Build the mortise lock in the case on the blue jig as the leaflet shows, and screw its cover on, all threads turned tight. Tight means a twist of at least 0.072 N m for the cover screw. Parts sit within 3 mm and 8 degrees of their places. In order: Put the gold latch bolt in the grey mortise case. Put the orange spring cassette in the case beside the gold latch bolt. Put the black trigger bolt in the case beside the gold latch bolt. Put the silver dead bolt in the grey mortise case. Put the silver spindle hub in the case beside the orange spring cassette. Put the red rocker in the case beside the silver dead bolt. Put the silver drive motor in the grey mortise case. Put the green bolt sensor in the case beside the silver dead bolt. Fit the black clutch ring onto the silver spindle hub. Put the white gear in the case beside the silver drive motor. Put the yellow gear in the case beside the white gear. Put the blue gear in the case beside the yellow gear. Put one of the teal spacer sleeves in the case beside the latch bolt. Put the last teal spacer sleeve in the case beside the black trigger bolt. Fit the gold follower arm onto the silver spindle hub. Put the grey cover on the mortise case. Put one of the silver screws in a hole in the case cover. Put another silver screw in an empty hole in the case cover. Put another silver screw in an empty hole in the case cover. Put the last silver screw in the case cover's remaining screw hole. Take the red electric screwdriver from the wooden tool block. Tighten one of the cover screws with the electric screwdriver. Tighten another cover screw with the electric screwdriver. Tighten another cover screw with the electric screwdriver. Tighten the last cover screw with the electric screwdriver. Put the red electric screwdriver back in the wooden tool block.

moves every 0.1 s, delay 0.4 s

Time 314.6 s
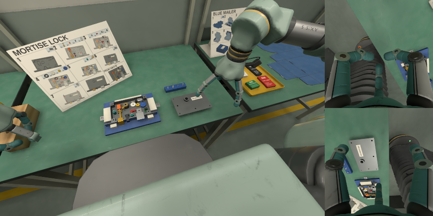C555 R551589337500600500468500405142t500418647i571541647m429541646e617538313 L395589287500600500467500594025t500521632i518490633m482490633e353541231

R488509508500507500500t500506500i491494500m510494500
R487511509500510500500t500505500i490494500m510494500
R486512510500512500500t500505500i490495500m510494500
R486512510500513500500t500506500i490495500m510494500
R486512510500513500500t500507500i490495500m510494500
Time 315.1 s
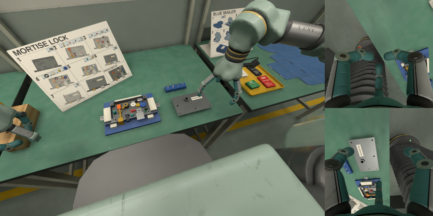C555 R550590338500600500467500406122t500431647i560535647m440535647e616538314 L395589287500600500466500594025t500521632i518490633m482490633e353541231

R486512510501513500500t500508500i490494500m510494499
R486512510501513500500t500509499i490494495m510494494
R486512510501513500500t500509499i490494491m510494490
R486512510500513501500t500509500i489494487m511494488
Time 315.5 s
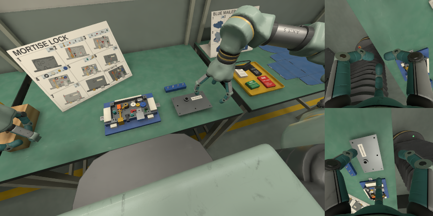C555 R546595341500600499455500411096t500439647i546527647m454526647e612540319 L395589287500600500466500594025t500521632i518490633m482490633e353541231

R486512510500513501500t500512495i490494490m510494491
R486513510500513501500t500512491i490494494m510495495
R486513510500513500500t500511488i497498498m503499498
R486513510500514500500t500512491i495497500m504498500
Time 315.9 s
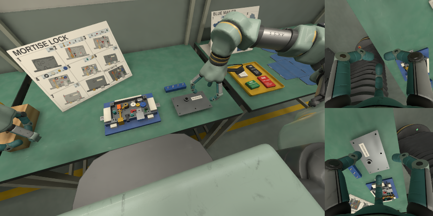C555 R542598344501600500444500417067t500450646i533519640m468518639e608542323 L395589287500600500466500594025t500521632i518490633m482490633e354541231

R486512510500514500500t500509495i497498500
R486513510501514500500t500507498
R486513509501513500500t500504500i499500500m500499500
R487514509501513500500t500495502i496498498m504498498
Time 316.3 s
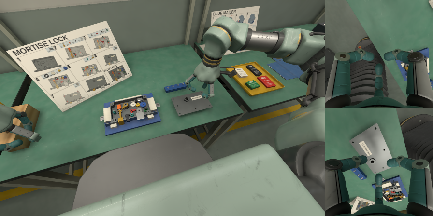C555 R538602347500600500434500425044t500464638i524514633m477514633e605544326 L395589287500600500466500594025t500521632i518490633m482490633e354541231

R488514508500513500500t500494501i500500499m500499500
R489515508500513500500t500502499
R489516508500513500500t500506499i502501501m499501501
R490517507500513500500t500506499
